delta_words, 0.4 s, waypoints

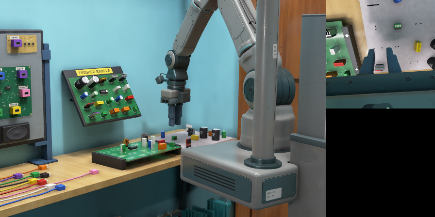R 43 329 1807, -3 100 3, 67 0 74, 22. Base. Camera 407, 0 15 99, 100 0 0

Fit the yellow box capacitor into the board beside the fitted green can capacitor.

R right 69 down 24 away 54 tipaway 0 B500500500
